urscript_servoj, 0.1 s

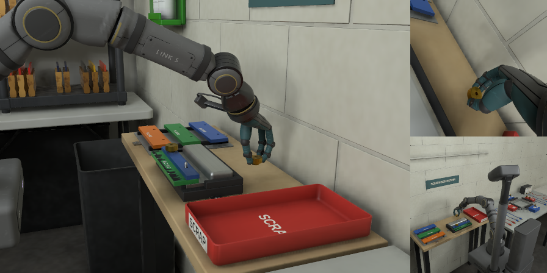R joints 26 48 20 70 11 34 -43, 647 -69 50, 0 1 -100, 94 33 0, 19, tips 12 24 104, 19 56 105, 5 56 105. Torso joints 526. Base. Camera 245 -834 342, 34 90 -27, 94 -35 0
servoj([0.4509, 0.8336, 0.3514, 1.2181, 0.1863, 0.5915, -0.7428])
rq_move(193)
set_thumb([0.012, 0.024, 0.104])
set_index([0.019, 0.056, 0.105])
set_middle([0.005, 0.056, 0.105])
set_torso([0.526])
set_base([0.000, 0.000, 0.0000])

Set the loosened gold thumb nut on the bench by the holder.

servoj([0.4460, 0.8914, 0.3513, 1.2176, 0.1828, 0.5301, -0.7592])
rq_move(240)
set_thumb([0.015, 0.044, 0.097])
set_index([0.018, 0.045, 0.102])
set_middle([0.005, 0.046, 0.101])
set_base([0.000, 0.000, 0.0002])
